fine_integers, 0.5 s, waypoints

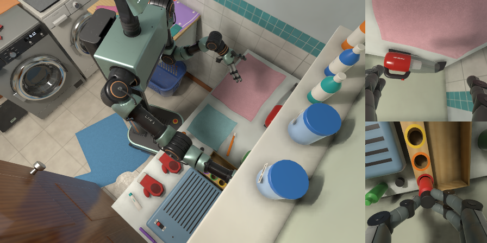R 695 -395 982, 15 -2 -99, 47 88 5, 13, tips 0 -15 145, 12 15 146, -12 15 146. L 520 240 1062, 76 0 -64, -1 100 0, 126, tips 0 75 145, 12 -74 147, -12 -74 147. Base. Camera 444 -526 2033, -12 35 -93, 94 33 0
69492,-39481,98166,7337,28984,202,1336,0,-1528,14503,1152,1510,14609,-1151,1527,14607,52000,23967,106158,-64,22706,20,12610,0,7511,14546,1151,-7407,14654,-1151,-7407,14654,0,0,0

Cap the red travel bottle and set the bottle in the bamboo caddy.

69371,-39472,97850,7335,28985,197,0,0,187,13725,1151,218,14113,-1151,31,14013,51978,23972,106157,-61,22706,27,12610,0,7516,14544,1152,-7410,14652,-1151,-7410,14652,-7,4,1
